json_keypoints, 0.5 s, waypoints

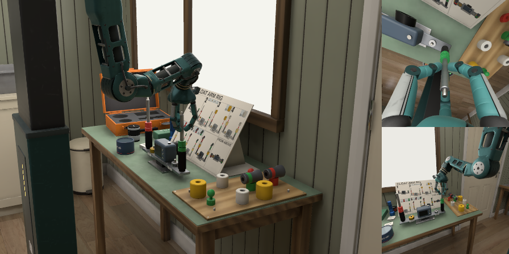R 387 113 190, 0 0 -100, -9 -100 0, 13, tips 0 -16 151, 13 7 151, -12 7 151. Base. Camera -345 -1297 635, 46 85 -27, 88 -48 0
{"arm": {"points": [386.8, 113.0, 310.1, 388.4, 129.1, 190.0, 385.5, 96.1, 190.2], "thumb": [0.0, -16.4, 151.4], "index": [12.6, 7.3, 151.5], "middle": [-11.8, 6.8, 150.9]}, "base": [0.0, 0.0, 0.000]}

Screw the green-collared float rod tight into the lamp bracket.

{"arm": {"points": [386.9, 112.3, 309.8, 383.3, 121.9, 189.8, 390.1, 103.1, 189.8], "thumb": [0.0, -0.7, 143.6], "index": [-7.6, -3.9, 139.1], "middle": [7.2, -3.9, 139.3]}, "base": [0.1, 0.0, 0.000]}
